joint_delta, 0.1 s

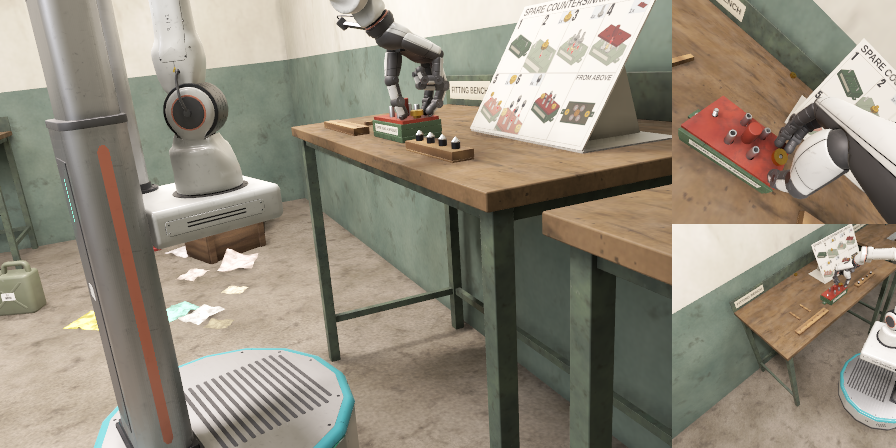R joints 37 -9 126 19 36 -54, 490 -227 932, 0 -1 -100, 98 -21 1, 40, tips 21 34 177, 34 95 179, 9 95 178, -14 57 93, -31 56 85. Torso joints 400. Base. Camera -375 -1227 1058, 50 82 -28, 83 -55 -11

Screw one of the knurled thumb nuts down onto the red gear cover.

R537532472581587271501t499500500i500501500m500500501r500500500l500500500 B500500500
